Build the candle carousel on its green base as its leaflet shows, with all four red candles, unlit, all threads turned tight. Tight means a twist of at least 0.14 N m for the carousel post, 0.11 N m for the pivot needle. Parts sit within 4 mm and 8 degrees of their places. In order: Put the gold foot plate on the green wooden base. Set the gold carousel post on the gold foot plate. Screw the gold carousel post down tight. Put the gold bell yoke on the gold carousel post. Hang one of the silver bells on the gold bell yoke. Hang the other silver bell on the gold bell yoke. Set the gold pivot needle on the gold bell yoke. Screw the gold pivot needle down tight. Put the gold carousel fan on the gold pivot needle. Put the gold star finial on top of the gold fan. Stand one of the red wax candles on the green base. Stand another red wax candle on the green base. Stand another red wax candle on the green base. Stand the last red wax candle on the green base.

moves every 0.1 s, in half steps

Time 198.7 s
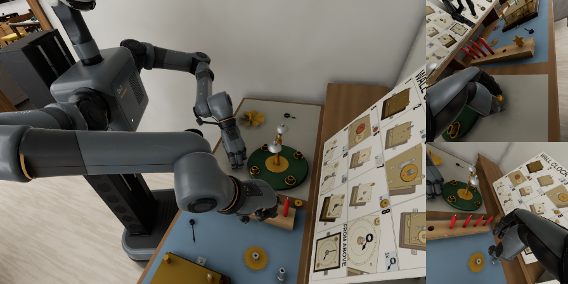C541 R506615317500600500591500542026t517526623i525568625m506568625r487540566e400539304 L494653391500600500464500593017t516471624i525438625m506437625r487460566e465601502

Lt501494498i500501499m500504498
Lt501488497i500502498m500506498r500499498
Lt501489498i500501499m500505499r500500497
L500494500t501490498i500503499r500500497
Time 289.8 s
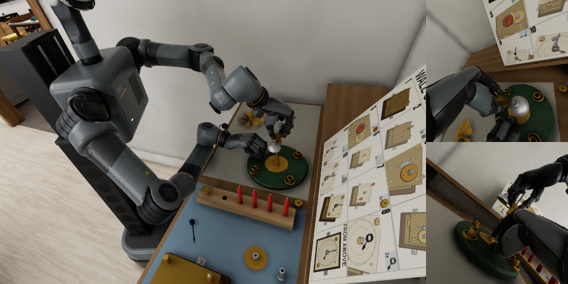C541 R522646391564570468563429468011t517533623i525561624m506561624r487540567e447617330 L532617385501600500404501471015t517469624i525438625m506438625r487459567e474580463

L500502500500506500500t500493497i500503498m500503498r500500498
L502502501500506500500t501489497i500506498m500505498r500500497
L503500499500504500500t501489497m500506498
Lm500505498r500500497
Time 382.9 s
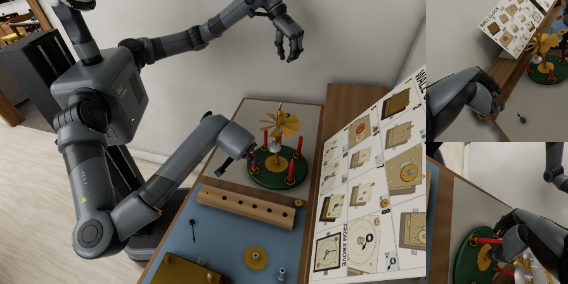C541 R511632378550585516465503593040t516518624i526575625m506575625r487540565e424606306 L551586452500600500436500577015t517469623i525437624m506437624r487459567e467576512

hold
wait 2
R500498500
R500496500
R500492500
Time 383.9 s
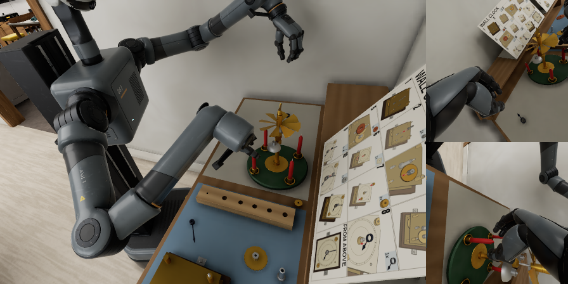C541 R510623378550585516465503593040t516518624i526575625m506575625r487540566e425604305 L551586452500600500436500577015t517469623i525437624m506437624r487459567e467576512

R474468477498502512500
R452492458492502523500
R434512441490500531500
R427516433491500534500e453466474
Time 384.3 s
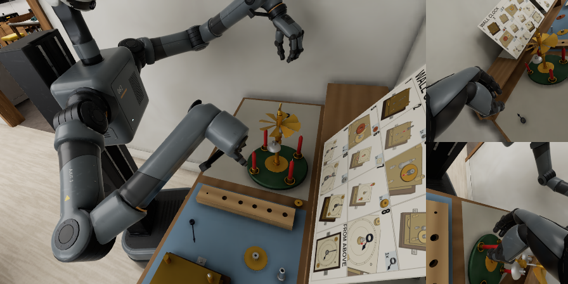C541 R499623367534593511465502594040t516518624i526575625m506575625r487540566e420599301 L551586452500600500436500577015t517469623i525437624m506437624r487459567e467576512

R427516433489502533500
R426514435488502534500
R428520436490500535500
R432530438490500535500
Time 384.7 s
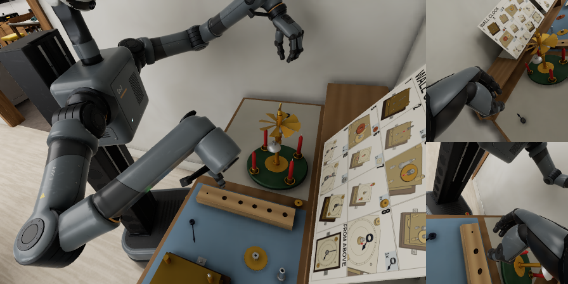C541 R482627353510599503465500594040t516518624i526575625m506575625r487540566e410592297 L551586452500600500436500577015t517469623i525437624m506437624r487459567e467576512

R443532446491502529500
R468520471494502515500
R490506492497500505500
hold
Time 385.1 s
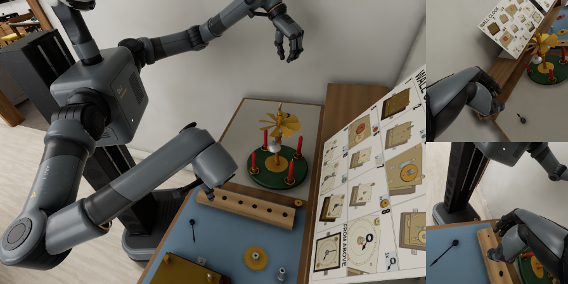C541 R476630347500600500466500594040t516518624i526575625m506575625r487540566e405590296 L551586452500600500436500577015t517469623i525437624m506437624r487459567e467576512

hold
hold
hold
hold
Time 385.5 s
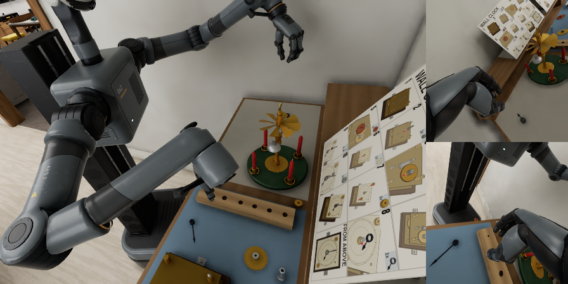C541 R476630347500600500466500594040t516518624i526575625m506575625r487540566e406590296 L551586452500600500436500577015t517469623i525437624m506437624r487459567e467576512

hold
hold
hold
hold
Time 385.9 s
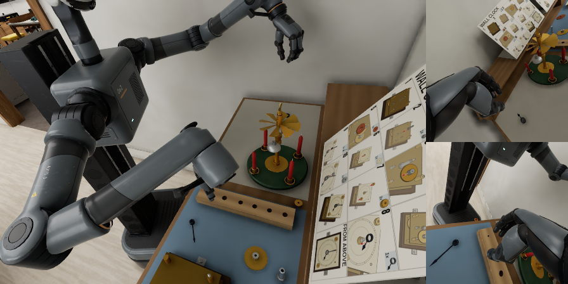C541 R476630347500600500466500594040t516518624i526575625m506575625r487540566e406590296 L551586452500600500436500577015t517469623i525437624m506437624r487459567e467576512

hold
hold
hold
hold
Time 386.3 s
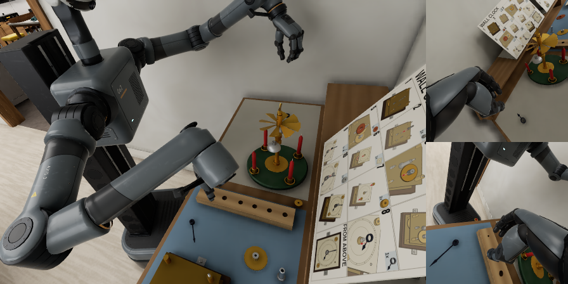C541 R476630347500600500466500594040t516518624i526575625m506575625r487540566e406590296 L551586452500600500436500577015t517469623i525437624m506437624r487459567e467576512

done
